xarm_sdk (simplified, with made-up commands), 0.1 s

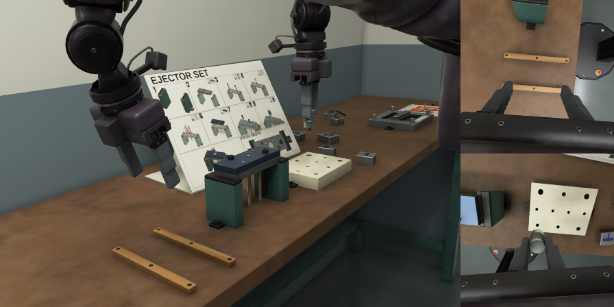R 482 -197 178, 0 0 -100, 17 -99 0, 23. L 482 264 163, 0 -34 -94, -100 0 0, 75. Base. Camera -15 655 375, 63 -72 -29, -76 -65 -4
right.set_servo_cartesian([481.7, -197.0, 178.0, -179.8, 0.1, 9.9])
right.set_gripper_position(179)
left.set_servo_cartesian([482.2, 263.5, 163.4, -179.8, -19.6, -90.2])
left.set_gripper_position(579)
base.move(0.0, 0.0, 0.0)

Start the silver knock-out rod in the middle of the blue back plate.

right.set_servo_cartesian([488.8, -146.2, 178.4, -179.6, 0.0, 19.4])
right.set_gripper_position(0)
left.set_servo_cartesian([481.6, 263.4, 163.8, -179.7, -19.6, -90.2])
base.move(-0.1, -0.2, 0.0)
